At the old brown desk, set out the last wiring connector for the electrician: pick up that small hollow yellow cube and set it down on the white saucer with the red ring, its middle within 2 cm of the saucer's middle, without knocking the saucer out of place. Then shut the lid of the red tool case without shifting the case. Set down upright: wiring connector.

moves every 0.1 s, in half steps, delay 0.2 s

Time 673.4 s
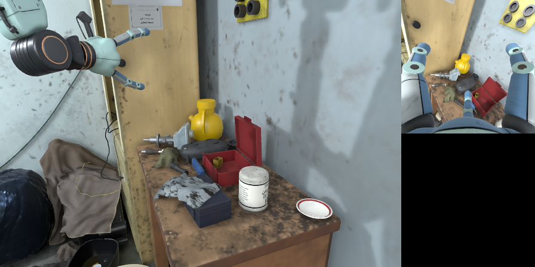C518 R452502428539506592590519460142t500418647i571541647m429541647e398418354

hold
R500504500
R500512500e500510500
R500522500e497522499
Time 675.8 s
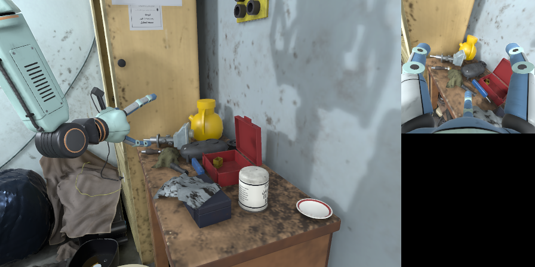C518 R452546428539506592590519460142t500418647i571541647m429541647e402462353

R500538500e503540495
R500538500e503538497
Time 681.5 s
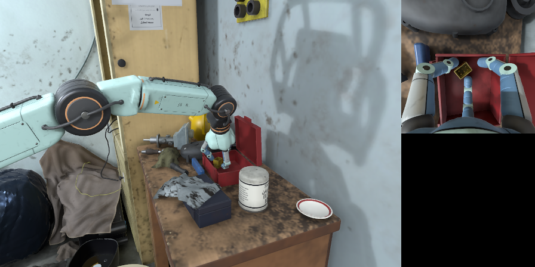C518 R514589449504589545598506481042t500471646i525515647m475514647e436525380

Rt500512500i489494500m511494500
Rt500502499i497498498m504498498
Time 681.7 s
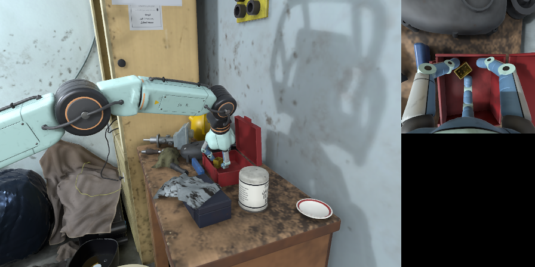C518 R514590449504589545598506481029t500478647i520511647m480511647e436525380

Rt500504497i494496496m508494495
R501502502t500508494i491494493m512490491
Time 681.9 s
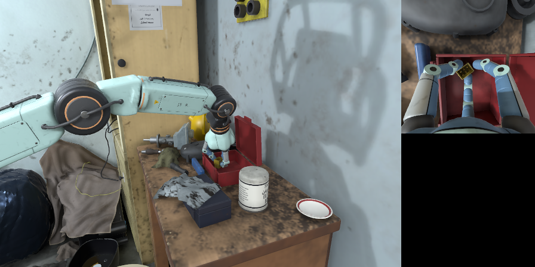C518 R514589449504589545598505481021t500481647i514508647m483511648e436525380

Rt500509495i491495494
Rt500505497i497499498m506493495
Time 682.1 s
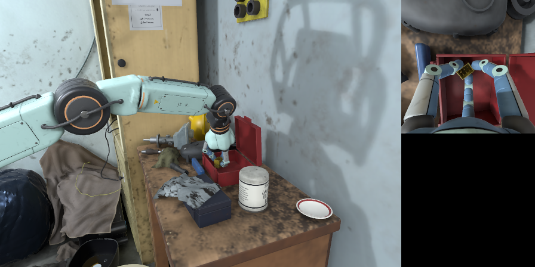C518 R514590449504589545598506481020t500481646i514507645m484511647e436525380

Rt500505498i497500499m506493496
R499492496
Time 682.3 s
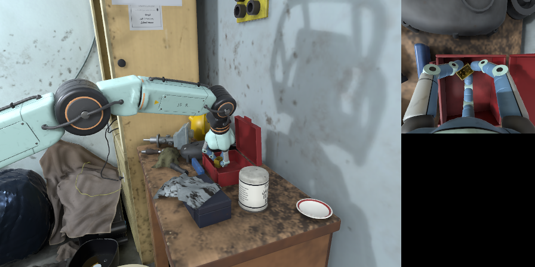C518 R514590449504589545598506481018t500481645i513507644m484511646e436525380

R499482492
R501468485
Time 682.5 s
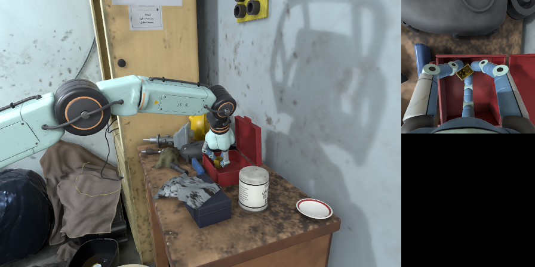C518 R514590449504589545598506481019t500481645i513507644m484510646e436525380

R503458478
R505444465
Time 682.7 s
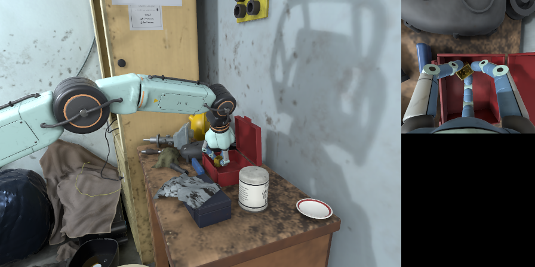C518 R514587448504589545598505481019t500481645i513508644m484510646e435523379

R510432453500502500500i498499499m507492496
R516426440500508500500
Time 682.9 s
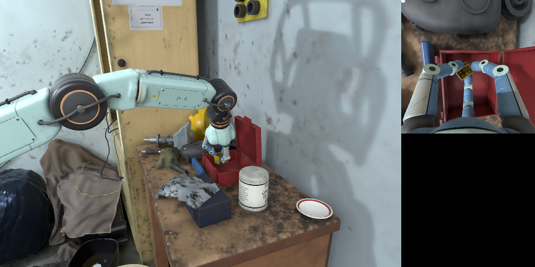C518 R514582445504589545598505481019t500481645i513508644m483510646e435519376

R523424429499516498500
R529428423501524496500
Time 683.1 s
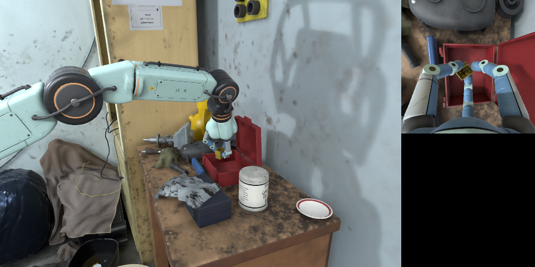C518 R515574440505589545598505480019t500481645i513508644m483510646e434515373

R537436420501528496500
R543448421500532494500
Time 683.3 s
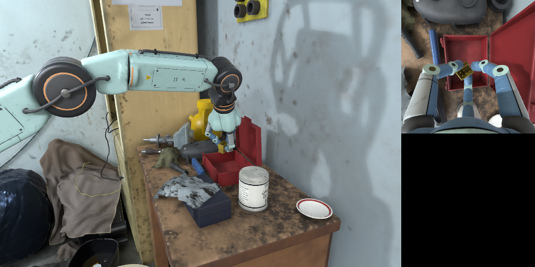C518 R518566432509589545596504473020t500481645i513508644m483510646e433509368

R551462424500534494500t500506498i499499500m507491495
R554474428500536494500
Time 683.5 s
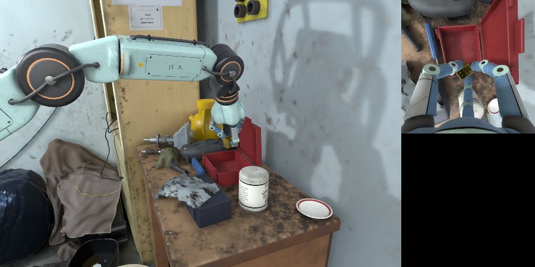C518 R523559423515588544593503462020t500481645i513508644m483510646e432505364

R559488430500538494500
R557502437500536494500
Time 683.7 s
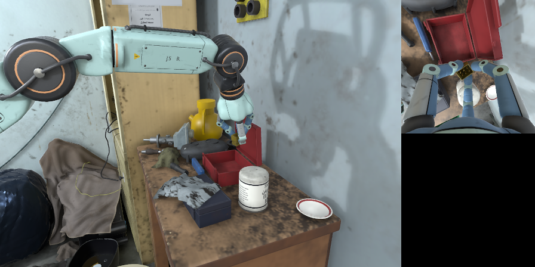C518 R529556415523588542587501450020t500481646i513508645m483510646e432504361

R560514440499536492500t500507497i498499499m508491495
R564528445499538492500t500508496i496498498m510490494
